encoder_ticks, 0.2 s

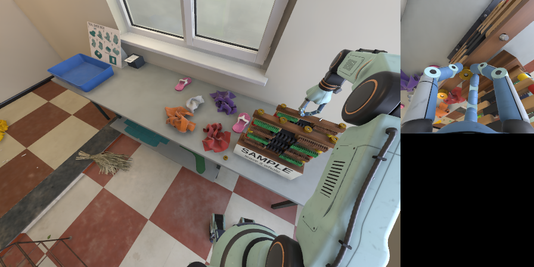R joints 21 44 60 3 69 166, 584 -230 249, 0 0 -100, -99 15 0, 20, tips 0 -18 146, 12 8 145, -4 20 143. Torso joints 277. Base. Camera 42 218 774, 54 8 -84, 14 -99 0
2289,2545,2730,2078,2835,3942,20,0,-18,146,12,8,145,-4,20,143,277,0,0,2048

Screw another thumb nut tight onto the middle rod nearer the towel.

2286,2547,2726,2081,2839,3943,25,0,-23,146,14,11,145,-10,20,144,277,0,0,2048
